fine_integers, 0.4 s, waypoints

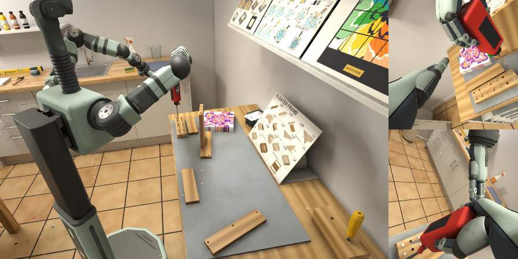R 555 -56 314, -5 0 -100, 27 96 -1, 35, tips 13 14 104, 17 61 105, 4 62 105, -10 61 102. L 554 77 303, -1 0 -100, -90 44 1, 25, tips 47 -87 63, 23 -120 81, 4 -129 86, -15 -122 82. Base. Camera -331 -908 816, 65 54 -53, 61 -79 -7
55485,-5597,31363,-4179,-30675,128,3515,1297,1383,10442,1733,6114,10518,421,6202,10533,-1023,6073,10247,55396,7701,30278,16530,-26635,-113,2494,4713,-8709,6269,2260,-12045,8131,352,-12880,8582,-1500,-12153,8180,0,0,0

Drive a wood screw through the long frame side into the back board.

55532,-5754,24499,-4049,-30768,90,2020,2035,6594,7432,1689,2842,9082,361,4375,9882,-854,5135,10011,55367,7560,30292,16524,-26631,-119,2495,4686,-8719,6278,2296,-12009,8116,348,-12878,8583,-1505,-12158,8174,1,-11,3
